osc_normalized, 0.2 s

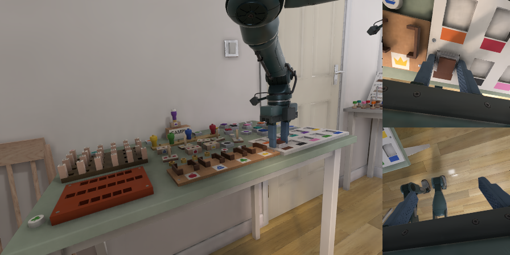R 384 -271 235, 0 0 -100, 0 -100 0, 110. L 465 183 24, 1 0 -100, 4 -100 0, 40. Base. Camera 49 634 211, 92 -35 -20, -37 -92 -10

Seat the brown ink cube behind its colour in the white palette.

[0.000, 0.000, 0.000, 0.000, 0.000, 0.000, -1.00, 0.000, 0.000, 0.000, 0.000, 0.000, 0.000, 0.13, 0.000, 0.000, 0.000]
